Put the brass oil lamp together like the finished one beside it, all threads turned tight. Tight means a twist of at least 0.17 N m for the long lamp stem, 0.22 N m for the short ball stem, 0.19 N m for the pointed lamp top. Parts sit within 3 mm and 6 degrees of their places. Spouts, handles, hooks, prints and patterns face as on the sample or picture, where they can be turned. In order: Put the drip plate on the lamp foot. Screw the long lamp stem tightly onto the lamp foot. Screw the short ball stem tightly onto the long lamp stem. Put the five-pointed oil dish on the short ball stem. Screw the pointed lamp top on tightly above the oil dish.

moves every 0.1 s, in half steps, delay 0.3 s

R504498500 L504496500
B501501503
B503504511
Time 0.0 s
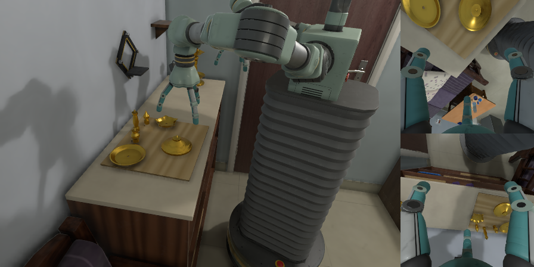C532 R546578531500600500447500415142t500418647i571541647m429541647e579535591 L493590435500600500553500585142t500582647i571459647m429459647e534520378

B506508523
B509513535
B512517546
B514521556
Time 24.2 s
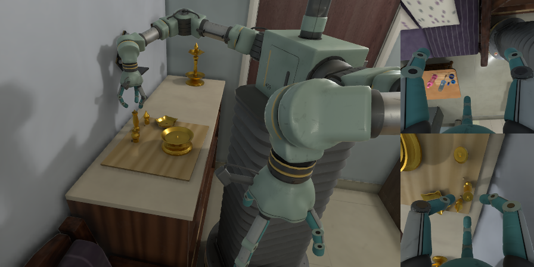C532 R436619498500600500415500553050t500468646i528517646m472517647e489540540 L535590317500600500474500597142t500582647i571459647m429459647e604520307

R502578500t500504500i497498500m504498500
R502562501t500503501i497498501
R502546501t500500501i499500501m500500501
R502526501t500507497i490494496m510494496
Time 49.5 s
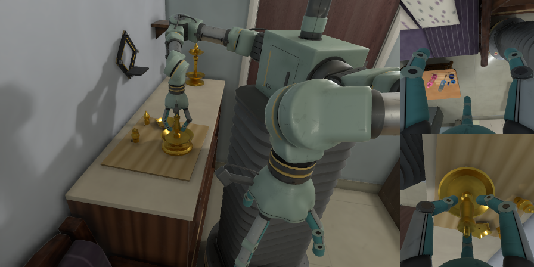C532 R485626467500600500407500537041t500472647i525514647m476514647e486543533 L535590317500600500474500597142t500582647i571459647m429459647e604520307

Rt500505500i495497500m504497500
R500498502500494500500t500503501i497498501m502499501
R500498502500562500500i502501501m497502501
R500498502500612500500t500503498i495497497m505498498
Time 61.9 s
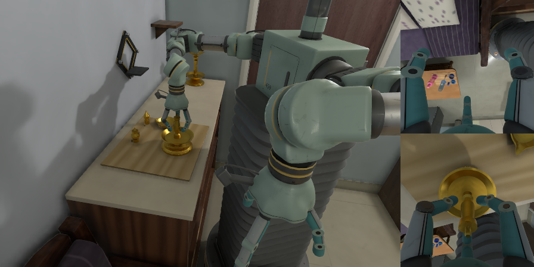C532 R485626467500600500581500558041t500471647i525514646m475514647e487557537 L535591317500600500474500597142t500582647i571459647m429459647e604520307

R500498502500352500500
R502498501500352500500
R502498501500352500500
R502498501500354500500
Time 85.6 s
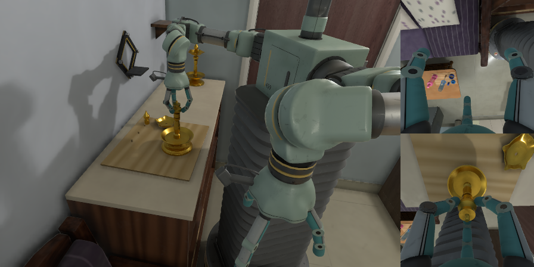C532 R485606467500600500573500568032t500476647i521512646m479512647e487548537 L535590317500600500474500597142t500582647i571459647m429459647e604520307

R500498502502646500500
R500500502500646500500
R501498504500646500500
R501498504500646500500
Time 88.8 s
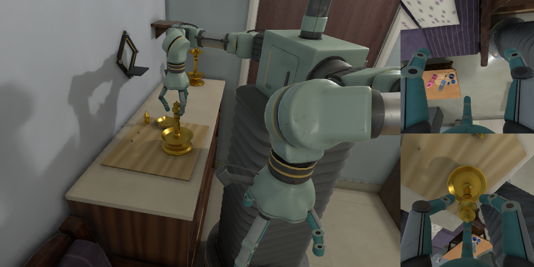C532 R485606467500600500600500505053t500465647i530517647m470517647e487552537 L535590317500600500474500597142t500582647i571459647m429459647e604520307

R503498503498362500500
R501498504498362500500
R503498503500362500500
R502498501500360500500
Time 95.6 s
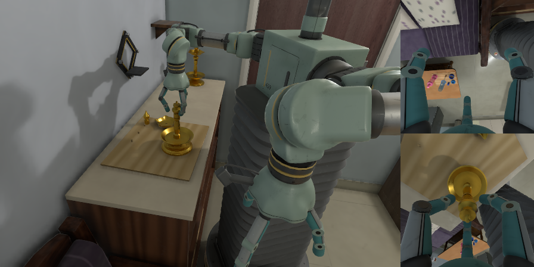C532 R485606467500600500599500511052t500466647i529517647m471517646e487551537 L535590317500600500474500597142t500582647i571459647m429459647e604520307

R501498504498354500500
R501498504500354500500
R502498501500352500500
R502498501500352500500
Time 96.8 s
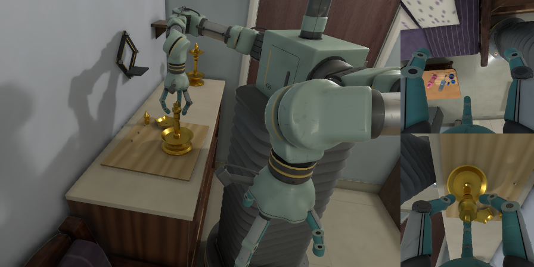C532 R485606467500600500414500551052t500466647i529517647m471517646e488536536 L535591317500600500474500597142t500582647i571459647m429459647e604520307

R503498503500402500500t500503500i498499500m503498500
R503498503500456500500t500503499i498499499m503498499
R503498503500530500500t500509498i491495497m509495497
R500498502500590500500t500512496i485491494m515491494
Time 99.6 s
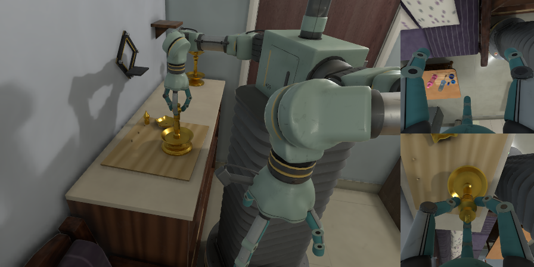C532 R485607467500600500577500437032t500477646i521512646m479512646e487558537 L535590317500600500474500597142t500582647i571459647m429459647e604520307

R502498501500646500500
R502498501500640500500t500509496i488494495m512492495
R502496501500604500500t500503499i496498499m504497499
R500496502500562500500t500499500i501500500m499500500
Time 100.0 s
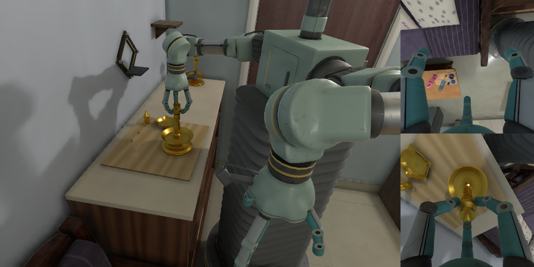C532 R485607467500600500505500400032t500477646i521512646m479512646e487564535 L535590317500600500474500597142t500582647i571459647m429459647e604520307

R500498502500526500500t500498500i502501500m498501500
Rt500497500i503502500m498502500
R502498501t500497500i503503500m497502500
Rt500492500i506504500m494504500
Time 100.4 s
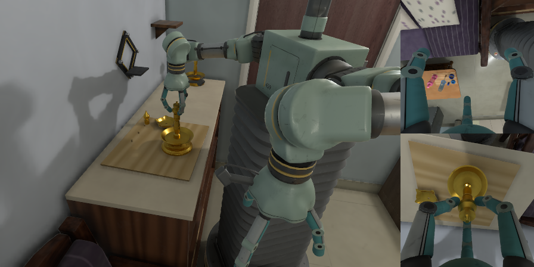C532 R485607467500600500444500417034t500475647i522512647m478512647e487569534 L535590317500600500474500597142t500582647i571459647m429459647e604520307

hold
Rt500496500m496503500
hold
R503498503500474500500
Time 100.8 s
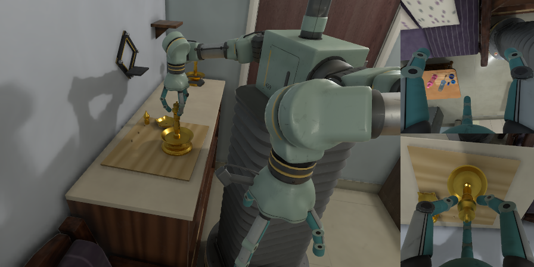C532 R485607467500600500440500420043t500470647i526515647m475515647e487570533 L535590317500600500474500597142t500582647i571459647m429459647e604520307

R503498503500430500500
R501498504500388500500
R501498504498364500500
R500498502498356500500
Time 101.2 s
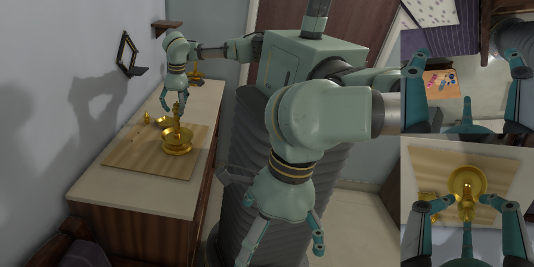C532 R485607467500600500442500418052t500466647i529517647m471517647e487569533 L535591317500600500474500597142t500582647i571459647m429459647e604520307

R502498501500354498500
R502498501500354500500
R502498501500354500500
R501498504498354500500
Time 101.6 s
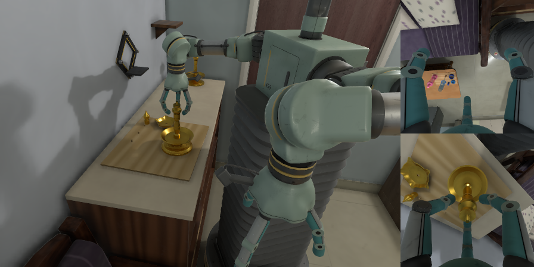C532 R485607467500600500507500400052t500466647i529517647m471517647e487564535 L535590317500600500474500597142t500582647i571459647m429459647e604520307

R503498503500352500500
R501496504500352500500
R502496501500352500500
R502496501498354500500
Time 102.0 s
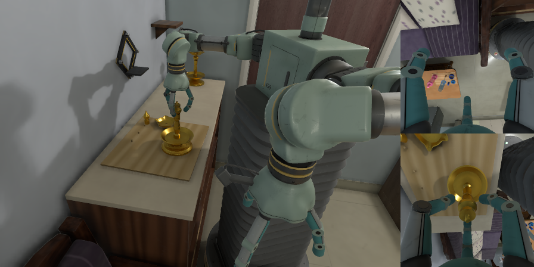C532 R485607467500600500578500437052t500466647i529517647m471517647e487557537 L535590317500600500474500597142t500582647i571459647m429459647e604520307

R502498501498354500500
R500498502498354500500
R501498504500352500500
R501498504500352500500
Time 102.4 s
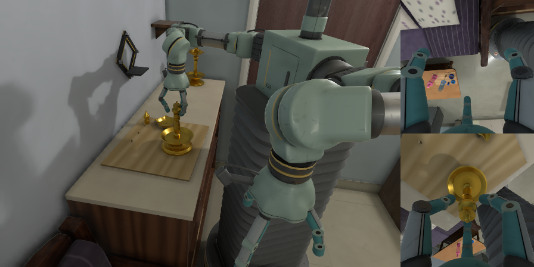C532 R485607467500600500599500516052t500466647i529517647m471517647e487551537 L535590317500600500474500597142t500582647i571459647m429459647e604520307

R502498501500352500500
R502498501500352500500
R502498501500354500500
R503498503500354500500
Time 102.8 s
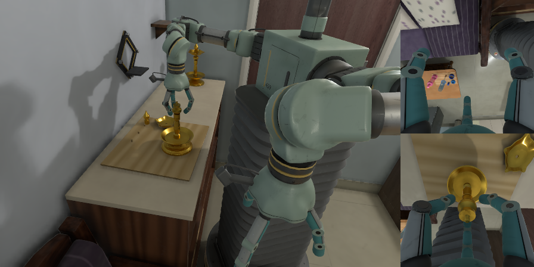C532 R485607467500600500554500584052t500466647i529517647m471517647e487545537 L535590317500600500474500597142t500582647i571459647m429459647e604520307

R502498501498354499500
R500496502498352499500
R500498502500352500500
R500498502500352500500
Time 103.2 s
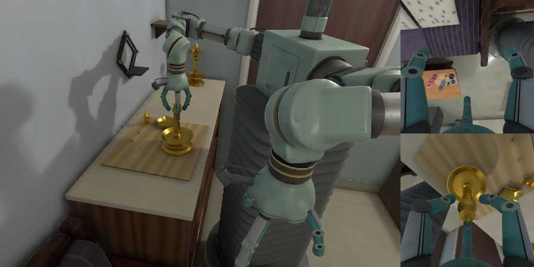C532 R485607467500600500475500597052t500466647i529517647m471517647e488541537 L535591317500600500474500597142t500582647i571459647m429459647e604520307

R503498503500352500500
R503498503500352500500t500509500i493496500m508495500
R501496504498354500500t500502499i498499499m502498499
R502498501498380500500t500507498i492495498m508495497
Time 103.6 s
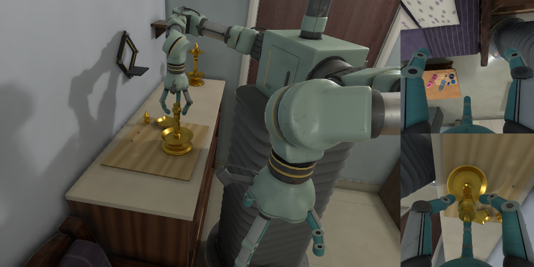C532 R485607467500600500411500546052t500466647i529517647m471517647e488536536 L535590317500600500474500597142t500582647i571459647m429459647e604520307

R502498501500426500500t500505500i496498500m505497500
R502498501500494500500t500503501m503498501
R500498502500562500500t500503501i501500501m497502501
R500498502500610500500t500502499i497497499m504498499
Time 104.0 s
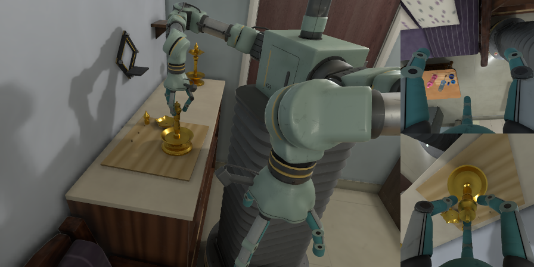C532 R485607467500600500405500467042t500471646i525514646m475514646e489532536 L535591317500600500474500597142t500582647i571459647m429459647e604520307

R501500504500636500500t500507497i490494496m511493495
R500498502500644500500t500508496i489494495
R502498501500646500500t500509496i488494495m511494495
R502498501500646500500t500510496i487494494m512493494
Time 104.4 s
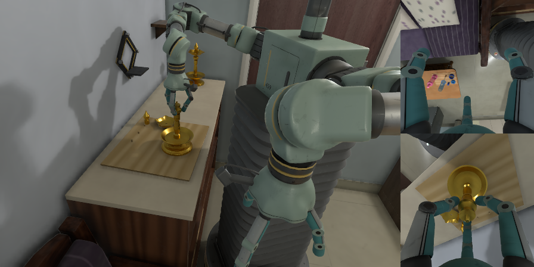C532 R485607467500600500402500482036t500475647i523513646m477514646e488533536 L535590317500600500474500597142t500582647i571459647m429459647e604520307

R502498501500646500500t500511496i486493494m514492494
R500498502500646500500
R500496502500648500500
R500498502500648500500
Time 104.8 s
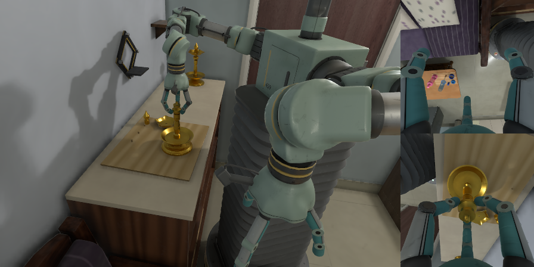C532 R485607467500600500419500559033t500476646i521512646m479512646e488538536 L535590317500600500474500597142t500582647i571459647m429459647e604520307

R500496502500648502500
R500498502500646502500
R502496501500646500500
R500496502500646500500
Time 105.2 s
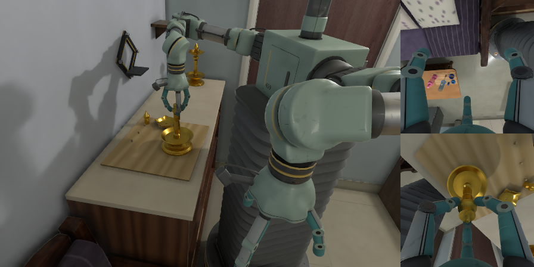C532 R485607467501600500490500599032t500476646i521512646m479512646e488542537 L535590317500600500474500597142t500582647i571459647m429459647e604520307

R501498504500646500500
R501498504502646500500
R503498503500646500500i486491493m514492493
R503498503500646500500
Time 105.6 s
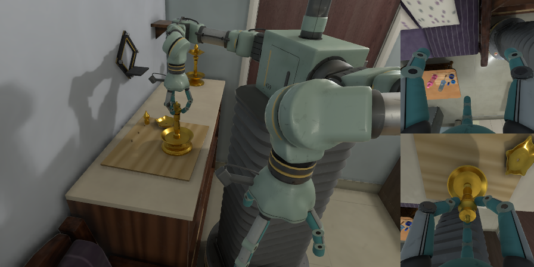C532 R485607467500600500566500575032t500476646i521512646m479512646e487548537 L535590317500600500474500597142t500582647i571459647m429459647e604520307

R503498503500646500500
R503496503502646500500
R502496501502646500500
R502496501500646500500
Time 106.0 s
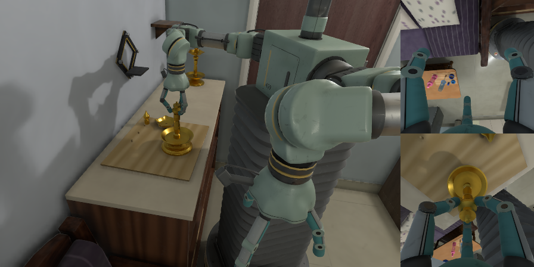C532 R485607467500600500600500502032t500476646i522511646m480512646e487553537 L535591317500600500474500597142t500582647i571459647m429459647e604520307

R502498501500646500500
R503498503500646500500
R503496503500646500500
R503496503500648500500
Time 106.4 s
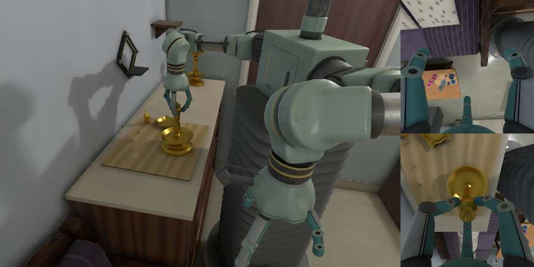C532 R485607467500600500569500428032t500476646i522511646m480512646e487559536 L535591317500600500474500597142t500582647i571459647m429459647e604520307

R502496501500648500500
R502496501500624500500t500505498i493496497m507495497
R502496501500582500500t500501500i499500500m501500500
R502496501500540500500t500499500i501501500m499501500
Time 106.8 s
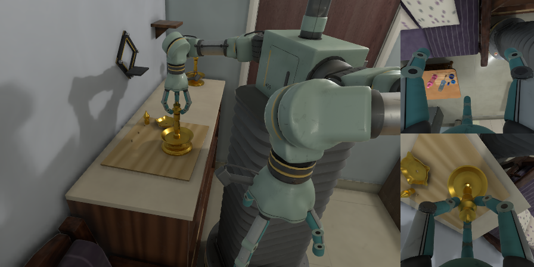C532 R485607467500600500493500400032t500476646i522511646m480512646e487565535 L535591317500600500474500597142t500582647i571459647m429459647e604520307

Rt500498500i502501500m498501500
R502498501500504500500t500496500i503502500m497502500
Rt500493500i506504500m494503500
Rt500493500m494503500
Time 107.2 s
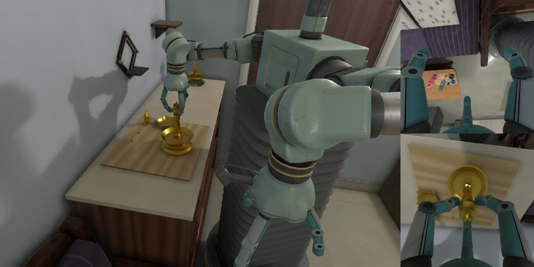C532 R485607467500600500441500419035t500475646i523512646m478513646e487570534 L535590317500600500474500597142t500582647i571459647m429459647e604520307

hold
R501498504500492500500i502502500
R501498504500454500500
R501498504500408500500
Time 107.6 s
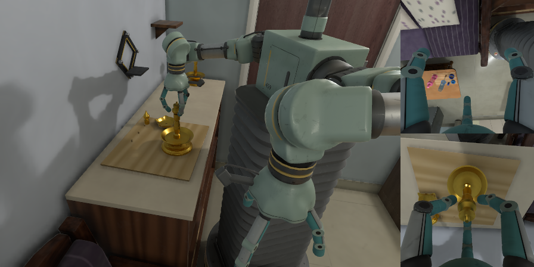C532 R485607467500600500440500420047t500468646i528515646m473516646e487570534 L535591317500600500474500597142t500582647i571459647m429459647e604520307

R500498502498372500500m499500500
R502498501498358500500
R502498501498354500500
R502498501500354500500
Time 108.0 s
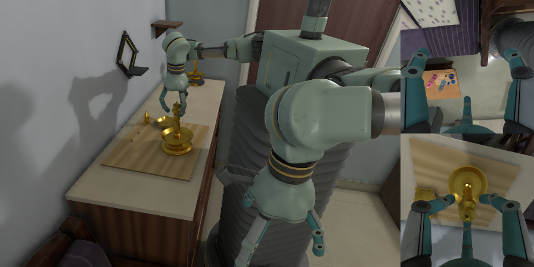C532 R485607467500600500457500410052t500466646i530517646m471517646e487568534 L535591317500600500474500597142t500582647i571459647m429459647e604520307

R503498503500354500500
R502498501500354500500
R500498502498352500500
R502498501498352500500
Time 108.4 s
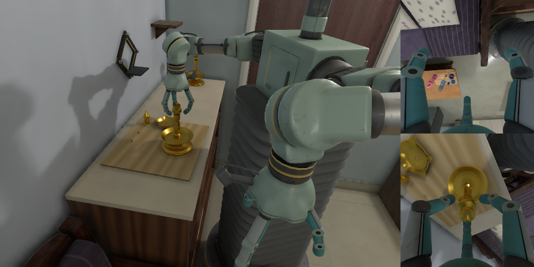C532 R485607467500600500536500407052t500466646i530517646m470517646e487561536 L535590317500600500474500597142t500582647i571459647m429459647e604520307

R501496504500352500500
R503496503500354500500
R501496504500354500500
R502498501500354500500
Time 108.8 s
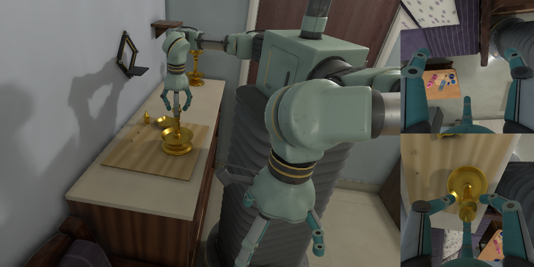C532 R485607467500600500593500464052t500466646i530517646m470517646e487555537 L535591317500600500474500597142t500582647i571459647m429459647e604520307

R502498501498352500500
R502498501498352500500t500504500i497499500m503499500
R503498503500352500500t500511500i490495500m510495500
R501498504500362500500t500511500
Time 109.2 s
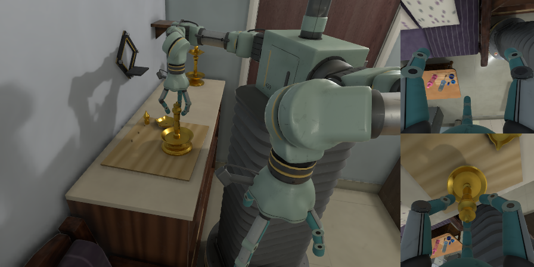C532 R485607467500600500590500544052t500466646i530517646m470517646e487549537 L535590317500600500474500597142t500582647i571459647m429459647e604520307

R501498504500402500500t500510500i491494500m509495500
R502498501500456500500t500506497i492495496m508495496
R502498501500528500500t500518490i478487487m523487486
R503498503500586500500t500522488i474485483m527484482
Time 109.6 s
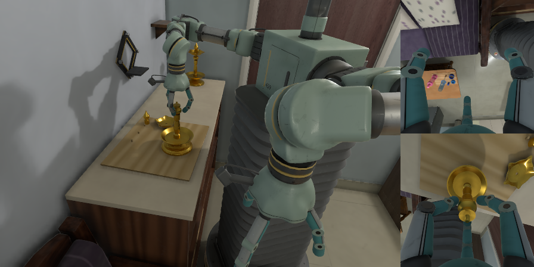C532 R485607467500600500528500596036t500474647i523514646m477513646e487544537 L535590317500600500474500597142t500582647i571459647m429459647e604520307

R502496501500624500500
R501496504500638500500
R502496501500642500500t500523488i473485482m527483482
R502496501500642500500t500526486i469483478m531481478
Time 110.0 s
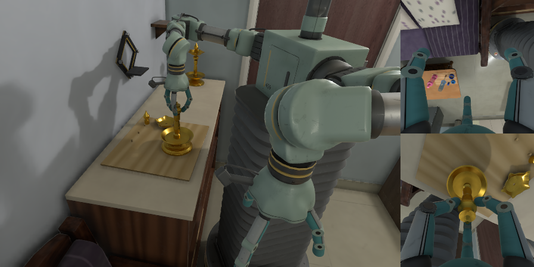C532 R485607467500600500524500597031t500477645i520512645m480512645e487544537 L535591317500600500474500597142t500582647i571459647m429459647e604520307

R502498501500644500500t500529483i466481474m534480474
R502498501500642500500t500530482i465480472m535479472
R502498501500642500500i465480473
R502498501500642500500
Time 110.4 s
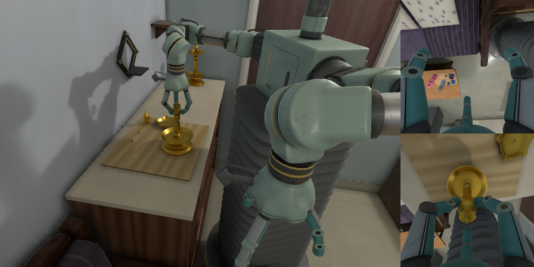C532 R485607467500600500586500551030t500477645i520512645m480512645e487549537 L535590317500600500474500597142t500582647i571459647m429459647e604520307

R502500501502642500500
R502500501502640500500
R502500501502626500500
R502502501500608500500
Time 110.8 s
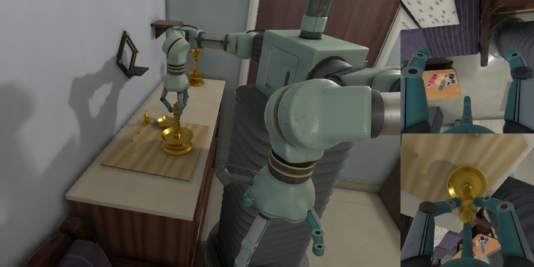C532 R485608467500600500596500474030t500478645i520512645m480512645e487555537 L535590317500600500474500597142t500582647i571459647m429459647e604520307

R502502501500584500500
R502502501500568500500
R502504501500552500500t500529483i464482473m533478474
R502504501500542500500
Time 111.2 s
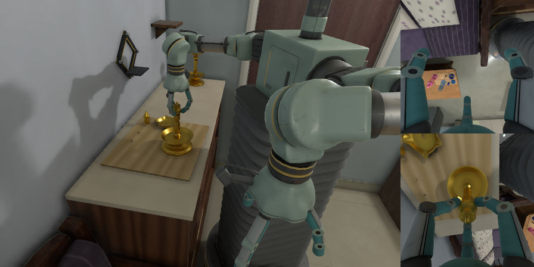C532 R485608467500600500554500416030t500478645i520511645m481512645e487560536 L535590317500600500474500597142t500582647i571459647m429459647e604520307

R502504501500536500500
R502506501500532500500
R502506501500528500500
R502506501500524500500i461484473m531476475
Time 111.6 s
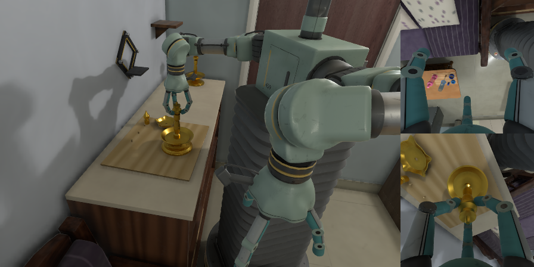C532 R485608467500600500522500403030t500478645i521510645m482513644e487563536 L535590317500600500474500597142t500582647i571459647m429459647e604520307

R502504501500522500500i461486473m529474475
R502504501500520500500
R503504503500518500500i459488472m528473475
R503504503500516500500m527472475
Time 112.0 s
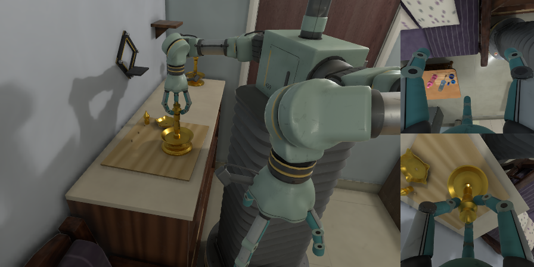C532 R485608467500600500505500400030t500478645i523508645m484515644e487564535 L535590317500600500474500597142t500582647i571459647m429459647e604520307

R503504503500516500500
R502504501500514500500i457491472m525470475
hold
Rt501529483i456492472m524468475
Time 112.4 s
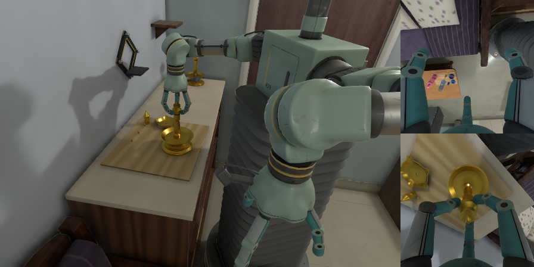C532 R484608467500600500497500400030t500478645i524507645m486515644e487565535 L535590317500600500474500597142t500582647i571459647m429459647e604520307

Rt501529483i455493472m523468475
hold
Rt501529483i455494471m523466475
hold
